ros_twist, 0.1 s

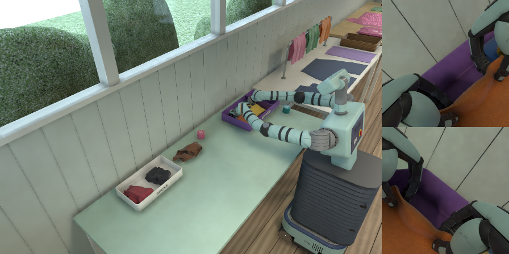R 763 -56 42, 5 25 -97, 99 11 8, 6, tips 14 33 103, 18 50 105, 4 51 105. L 764 35 42, 5 -25 -97, -99 11 -8, 7, tips 14 -33 103, 18 -52 105, 4 -53 104. Base. Camera -162 1548 1267, 54 -60 -59, -76 -64 -5

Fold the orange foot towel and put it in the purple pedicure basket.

right_twist: {linear: {x: 0.006, y: -0.001, z: -0.001}, angular: {x: -0.01, y: -0.03, z: 0.01}}
right_gripper: {position: 0.000}
right_thumb: {thumb_x: 0.000, thumb_y: 0.000, thumb_z: 0.000}
right_index: {index_x: 0.000, index_y: 0.000, index_z: 0.000}
right_middle: {middle_x: 0.000, middle_y: 0.000, middle_z: 0.000}
left_twist: {linear: {x: 0.000, y: 0.000, z: 0.000}, angular: {x: 0.00, y: 0.00, z: 0.00}}
left_gripper: {position: 0.000}
left_thumb: {thumb_x: 0.000, thumb_y: 0.000, thumb_z: 0.000}
left_index: {index_x: 0.000, index_y: 0.000, index_z: 0.000}
left_middle: {middle_x: 0.000, middle_y: 0.000, middle_z: 0.000}
cmd_vel: {linear: {x: 0.000, y: 0.000}, angular: {z: 0.00}}
